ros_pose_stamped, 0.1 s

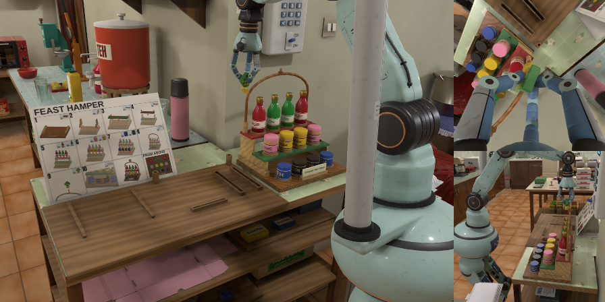R 543 20 342, 1 1 -100, 99 14 1, 10, tips 0 -15 146, 6 10 142, -6 11 142. Base. Camera -483 810 634, 75 -53 -40, -56 -82 3
pose: {position: {x: 0.5431, y: 0.0203, z: 0.3419}, orientation: {x: 0.656, y: 0.755, z: 0.008, w: 0.001}}
gripper: {position: 0.0102}
thumb: {thumb_x: 0.0000, thumb_y: -0.0154, thumb_z: 0.1462}
index: {index_x: 0.0060, index_y: 0.0104, index_z: 0.1420}
middle: {middle_x: -0.0056, middle_y: 0.0105, middle_z: 0.1422}
base: {forward: 0.0000, left: 0.0000, turn_left: 0.000}

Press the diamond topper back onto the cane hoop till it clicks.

pose: {position: {x: 0.5496, y: -0.0238, z: 0.3699}, orientation: {x: 0.678, y: 0.735, z: 0.004, w: 0.004}}
gripper: {position: 0.0104}
thumb: {thumb_x: 0.0000, thumb_y: 0.0106, thumb_z: 0.1302}
index: {index_x: -0.0113, index_y: -0.0080, index_z: 0.1258}
middle: {middle_x: 0.0129, middle_y: -0.0076, middle_z: 0.1257}
base: {forward: 0.0000, left: 0.0001, turn_left: 0.000}
